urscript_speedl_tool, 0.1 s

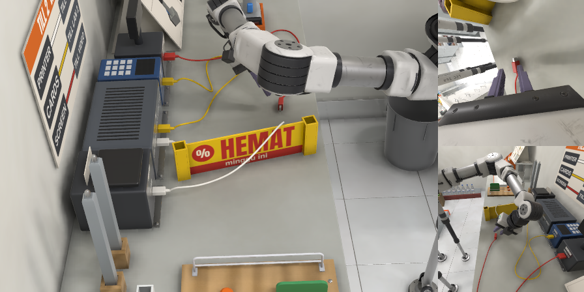R 83 991 1250, 50 79 -36, -82 56 9, 27. Base. Camera 1049, -3 69 73, 100 5 0

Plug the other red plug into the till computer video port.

speedl(in_tool([0.001, 0.006, 0.002, 0.00, 0.00, 0.00]), a=5)
rq_move(193)
set_base([0.000, 0.000, 0.00])
